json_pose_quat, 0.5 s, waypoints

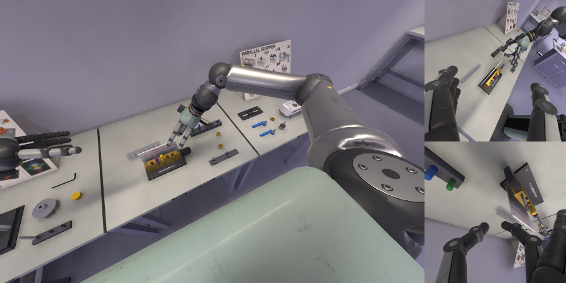R 560 -82 157, 30 46 -84, -81 58 3, 21, tips 0 -20 144, 23 102 129, 0 19 147, -23 102 129. L 510 248 308, 25 -81 -52, -78 -49 39, 126, tips 0 76 145, 23 -74 147, 0 -74 147, -23 -74 147. Base. Camera 120 -31 653, 52 -25 -82, -43 -90 0
{"right": {"position": [0.560, -0.082, 0.157], "rotation": [0.249, -0.436, 0.853, 0.142], "gripper": 0.021, "thumb": [0.000, -0.020, 0.144], "index": [0.023, 0.102, 0.129], "middle": [0.000, 0.019, 0.147], "ring": [-0.023, 0.102, 0.129]}, "left": {"position": [0.510, 0.248, 0.308], "rotation": [0.374, 0.804, -0.340, 0.314], "gripper": 0.126, "thumb": [0.000, 0.076, 0.145], "index": [0.023, -0.074, 0.147], "middle": [0.000, -0.074, 0.147], "ring": [-0.023, -0.074, 0.147]}, "base": [0.000, 0.000, 0.000]}

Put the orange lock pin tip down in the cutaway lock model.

{"right": {"position": [0.625, -0.232, 0.081], "rotation": [0.235, -0.442, 0.855, 0.138], "gripper": 0.022, "thumb": [0.000, -0.021, 0.144], "index": [0.023, 0.103, 0.128]}}
